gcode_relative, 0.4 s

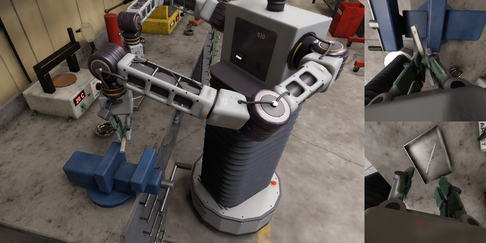R 473 -322 141, 0 1 -100, 3 -100 -1, 60. L 676 67 189, -1 0 -100, 89 -45 -1, 12. Camera 801 605 685, -40 -64 -66, -85 52 1

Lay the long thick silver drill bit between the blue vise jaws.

T2 G91 G1 X20.8 Y49.3 Z-3.5 A-0.2 B0.1 C-12.4 S0.2
